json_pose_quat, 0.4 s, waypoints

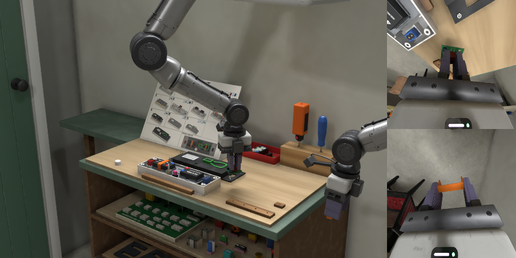R 45 -172 110, -3 12 -99, 97 26 0, 46. L 78 228 98, 0 1 -100, 87 -49 0, 11. Base. Camera -997 -831 737, 62 72 -33, 76 -65 -1
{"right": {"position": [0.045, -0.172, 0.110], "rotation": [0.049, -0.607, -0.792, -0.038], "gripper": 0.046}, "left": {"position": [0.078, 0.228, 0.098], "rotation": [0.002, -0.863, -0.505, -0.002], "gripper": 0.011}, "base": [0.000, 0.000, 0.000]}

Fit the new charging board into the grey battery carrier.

{"right": {"position": [0.045, -0.173, 0.110], "rotation": [0.048, -0.607, -0.792, -0.037], "gripper": 0.036}, "left": {"position": [0.052, 0.289, 0.106], "rotation": [0.000, -0.994, -0.110, 0.001], "gripper": 0.000}}
